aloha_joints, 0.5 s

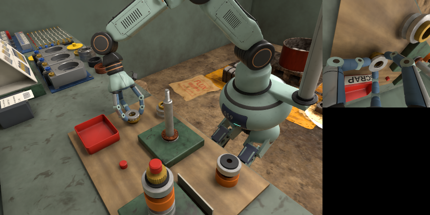R joints 23 28 83 31 72 -125, 502 -96 904, 1 46 -89, 1 89 46, 42, tips 0 -22 133, 29 13 150, -30 14 149. Torso joints 156. Base. Camera 734 474 1365, -43 -68 -60, -81 58 -7
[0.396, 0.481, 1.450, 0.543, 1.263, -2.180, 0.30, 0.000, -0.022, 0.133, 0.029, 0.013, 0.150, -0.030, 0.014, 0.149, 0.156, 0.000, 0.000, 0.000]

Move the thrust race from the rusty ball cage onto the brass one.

[0.396, 0.485, 1.451, 0.544, 1.258, -2.182, 0.46, 0.000, -0.021, 0.133, 0.047, 0.024, 0.150, -0.049, 0.025, 0.149, 0.156, 0.000, 0.000, 0.000]
